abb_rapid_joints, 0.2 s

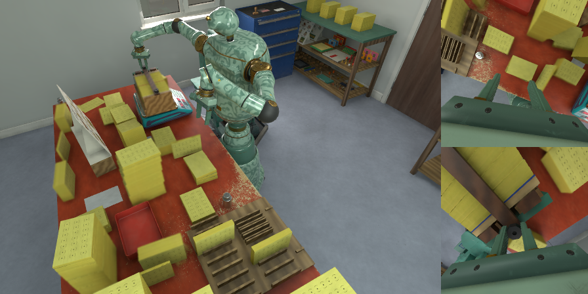R joints 42 100 -52 74 130 -93 -45, 296 -693 281, 1 1 -100, 76 -65 0, 27. L joints 91 57 -63 126 137 -133 116, 409 242 410, 25 0 -97, 0 -100 0, 58. Torso joints 387. Base. Camera 920 1107 1156, -42 -60 -68, -80 60 -4
T_ROB_R: MoveAbsJ [42.1,99.8,-52.1,74.3,130.0,-93.4,-45.4], vmax, fine, tool0;
T_ROB_R: g_MoveTo 26.7;
T_ROB_L: MoveAbsJ [90.9,56.5,-63.4,126.3,137.0,-132.5,116.1], vmax, fine, tool0;
T_ROB_L: g_MoveTo 58.2;
Set_torso [387.2];
Set_base [0.0,0.0,0.0];

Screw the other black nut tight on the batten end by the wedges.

T_ROB_R: MoveAbsJ [38.3,100.7,-49.9,74.9,130.6,-91.6,-17.1], vmax, fine, tool0;
T_ROB_R: g_MoveTo 0.0;
T_ROB_L: MoveAbsJ [90.9,56.6,-63.3,126.4,137.0,-132.5,116.1], vmax, fine, tool0;
